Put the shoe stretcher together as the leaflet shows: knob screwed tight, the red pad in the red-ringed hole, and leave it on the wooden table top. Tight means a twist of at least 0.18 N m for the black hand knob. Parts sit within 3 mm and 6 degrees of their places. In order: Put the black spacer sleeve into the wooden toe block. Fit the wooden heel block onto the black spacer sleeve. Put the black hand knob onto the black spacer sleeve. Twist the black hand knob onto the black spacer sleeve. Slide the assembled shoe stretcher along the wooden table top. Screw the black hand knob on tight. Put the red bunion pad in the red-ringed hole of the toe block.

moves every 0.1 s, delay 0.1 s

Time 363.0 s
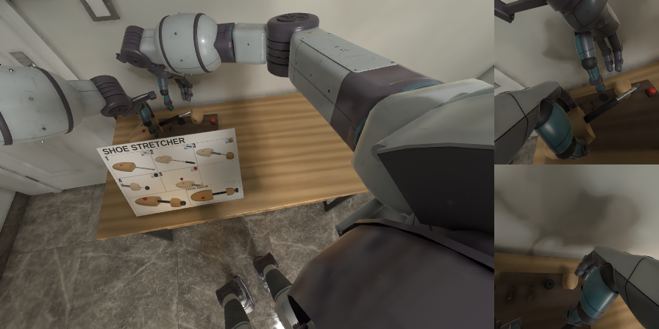C563 R427651399501596471545526586074t521511653i530605654m506605655e526572365 L402655370510599490546486412072t522487653i530396655m506394654e360538266

R510508505513528496500 L495500487500498501500e495499492
R509508505512528496500 L496501487500498501500e495500492
R509510505512529496500 L495502487500497501500e495500492
R508509505512529496500 L495502487500497501500
R508509505513529496500 L496501487499497501500
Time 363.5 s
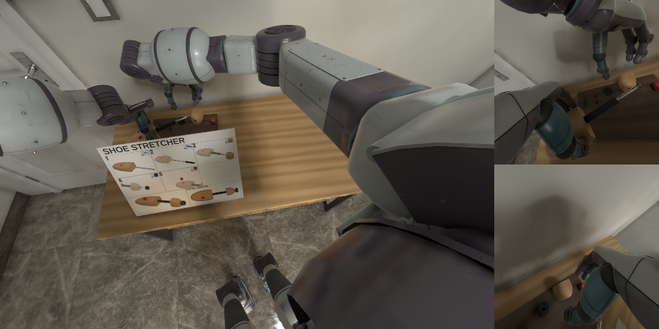C563 R431656403497600493583506556074t521511653i530605654m506605655e519577362 L399657363509599491550488414072t522487653i530396655m506394654e357539261

R508509505513529496500 L496501487499498501500
R508510505512528496500e477510489 L495501487500498501500
R507512505511526497500e476509488 L495502488500498501500
R506516504509521497500e478510487 L496501490500498501500
R504519503507515498500e481511487 L497499494
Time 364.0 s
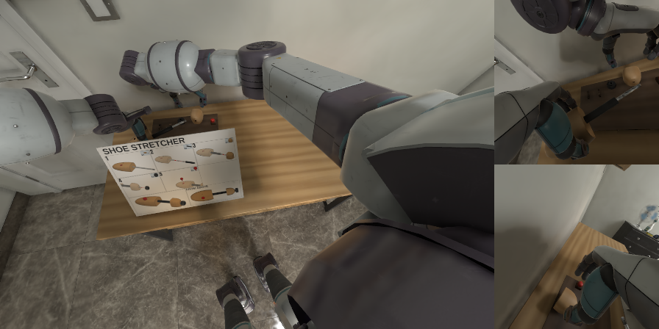C563 R436661407504599514599495510074t521511653i530605654m506605655e509582356 L397658356508599491554488416072t522487653i530396655m506394654e355539257

R503520501504508498500e486510490 L499500496
R501517500502504499500e491508493 L500501498
R500508501501501500500e496503497 L500498500500499500500
L500501500t502478493i500519496m500516498
Lt501486496i500515497m500516498
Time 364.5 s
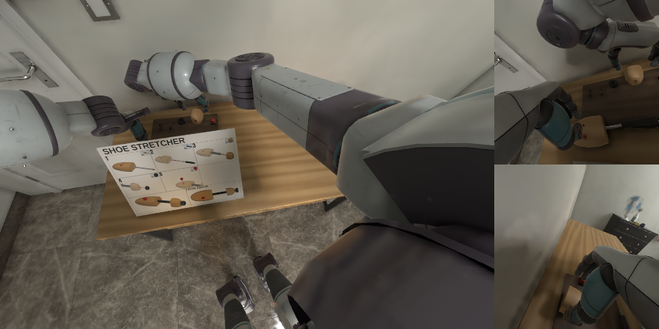C563 R437668408507598519600493498074t521511653i530605654m506605655e502586352 L396658355507599491555489417014t524449646i529421651m506408652e354539255

Lt497520508i501490504m500496503
Lt497521509i501489505m500492504
Lt498514507i501494504m500495503
R500500500 L500500500t500499502i500503501m500505500
Lt500494500i500506499
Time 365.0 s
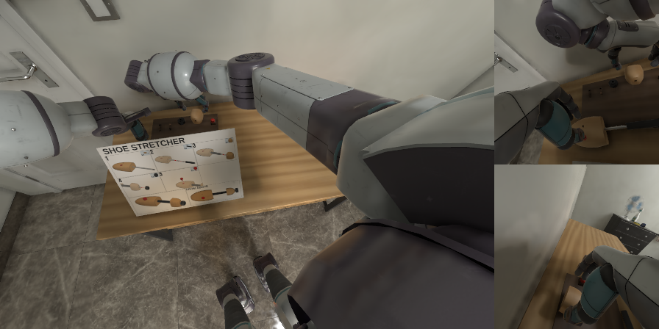C563 R437668408507598519600493499074t521511653i530605654m506605655e503586352 L396658355507599491555488417026t521461653i530419655m506412655e354539256

Lt500494500i500507500m500505500
Lt500495500i500506500m500505500
Lt500496500i500505500m500505500
Lt500496500i500506500m500505500
Lt500496500i500506500m500505500
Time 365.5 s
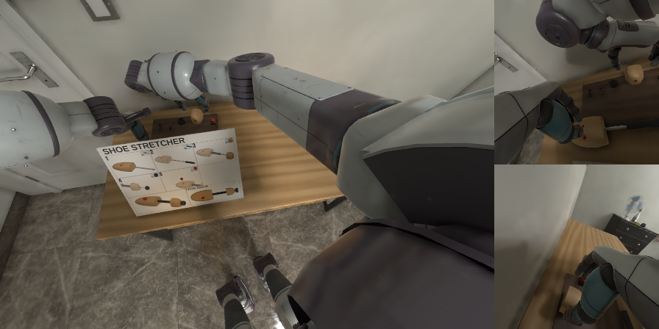C563 R437668408507598519600493499074t521511653i530605654m506605655e503586352 L396658355507599491555488417009t522453653i530428655m506420655e354539256

Lt500496500i500506500m500505500
Lt500497500i500505500m500505500
R500499499499498500500t500505500i500497500m500497500 L498500500t500506500i500495500
R500498496498494501500t500508500i500493500m500494500 L495500502501502499500t500510500i500491500m499498500
R499496491496487502500t500511500i500490500m500491500 L489500504501504499500t500512500i500485501m499493500
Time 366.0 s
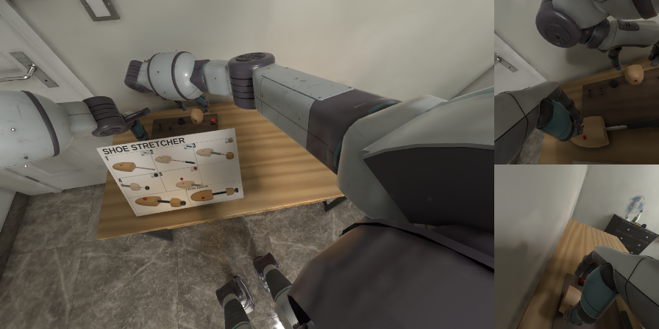C563 R437668407507598518600493501070t521513653i529603654m506604655e503586352 L396658355508599491555488417003t522453654i530432655m506427655e354539255

R499494485492479503500t500511500i500489500m500489500 L481499507502506498500t500512500i500488500m500490500
R499492481489472503500t500510500i500489500m500489500 L475499509503508498500t500512500i500489499m500489500
R499490479488469504500t500509500i500489500m500489500e539489518 L471499510504509497500t500512500i500490499m500489500e491505483
R498490478488467505500t500509500i500496500m500495500e538487517 L470500510504510497500t500512500i500489500m500489500e491510481
R497491477487466505500t500502500i500496500m500494500e537488514 L470500510504510497500t500511500i500489500m500489500
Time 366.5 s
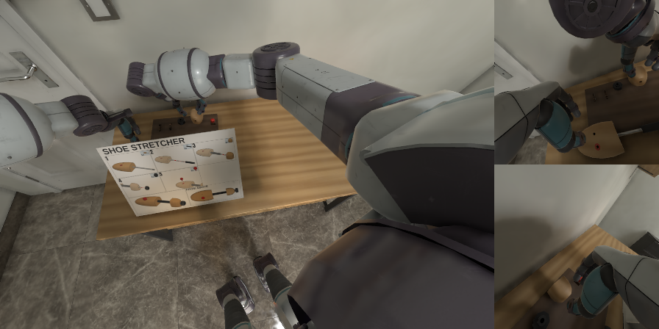C563 R436664398497600504590501543038t521528653i529586654m506588655e518584358 L385658359510599494543490410039t521471654i530412655m506412655e351540250

R497494477487466505500t500503500i500497500m500495500e533490511 L471501510504509497500t500511500i500489500m500489500
R497500478487466504500t500501500i500499500m500499500e530492508 L473501510504509497500t500511500i500489500m500489500e497501494
R497504478487466505500t501509498i500495499m500498499e528495506 L474502509504509497500t500512500i500489500m500490500e497507493
R496507478486466505500t500502500i500499500m500499500e525498504 L474503509504508497500t500512500i500489500m500490500e497510493
R495509478486466505500t500504499i500498499m500497499e523499503 L474503508503507497500t500512500i500489500m500489500e499508497
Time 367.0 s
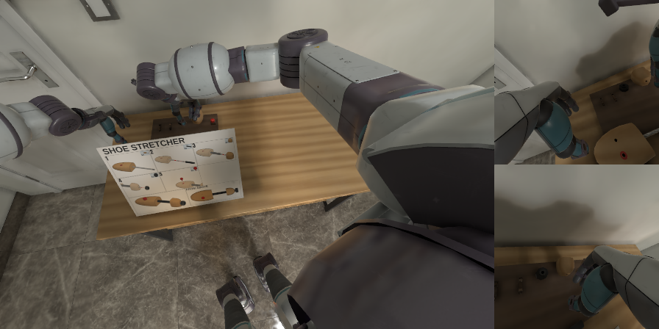C563 R434664385495598479550521584026t522535653i529582654m506583654e534580364 L371659364514599498527494404074t521489654i530395655m506395655e349542246

R495511478487466505500t500497501i500502501m499500500e519501502 L475503509503508497500t500510500i500491500m500490500
R495511478487467505500i500501500e516502501 L475502509504508498500
R496510479488469505500t500498501i500501501m500501501e513503500 L476503509504507498500
R496509481489472505500e509503499 L478502507503506498500
R496506485492479504500e506503499 L484502505502505499500
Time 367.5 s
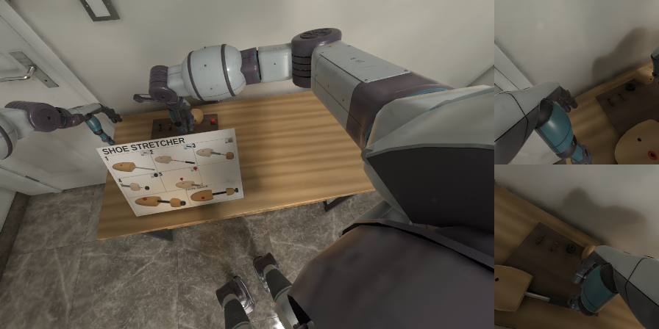C563 R433669373508591458495542591029t522533653i529583655m506583655e542580364 L359660369519598501514498401097t521501654i530384655m506383655e349548244

R497504491494487503500e503502499 L490501503502503499500
L496501501501502500500
hold
R500500501500500500500
hold
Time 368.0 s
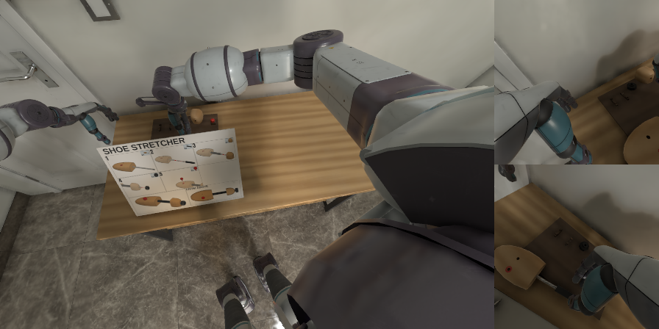C563 R432670369513588454480548585028t522533654i529583655m506583655e544581364 L356660370520598502509500400097t521501654i530384655m506383655e349555242

L500501500
R500501500
R501504498
R502508496
R503512494
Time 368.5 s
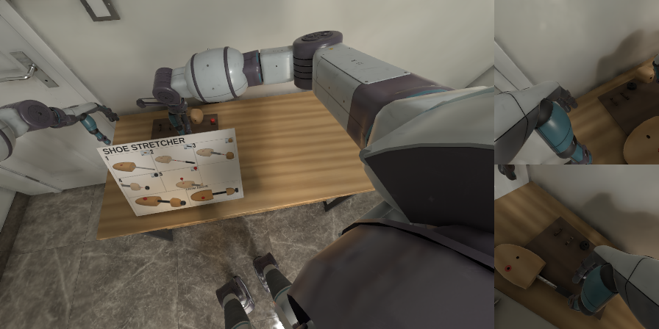C563 R432672369513588454479548585028t522533654i529583655m506583655e544581364 L356660370520598502509500400097t521501654i530384655m506383655e349555243

R503515493501500500500
R503517492
R502515493501500500500
R502512495
R501508496t500504500i500496500m500496500
